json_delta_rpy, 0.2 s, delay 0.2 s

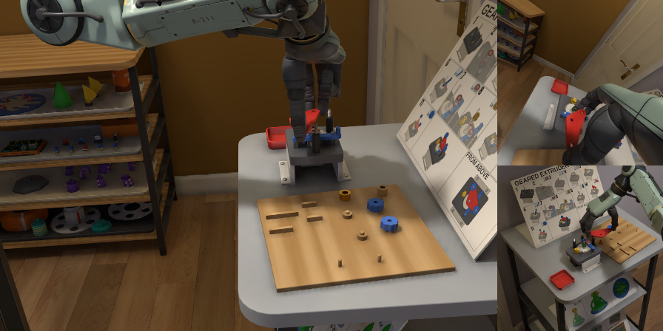R 500 -141 138, 1 0 -100, 59 81 0, 88, tips 19 4 149, 31 112 150, 8 110 150, -14 52 67. Camera 193 -927 483, 22 86 -45, 96 -28 -7

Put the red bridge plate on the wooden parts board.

{"arm": {"position": {"x": -29.4, "y": -32.2, "z": -6.6}, "rotation": {"roll": 0.2, "pitch": -0.2, "yaw": 3.5}, "grip": 0.64}}
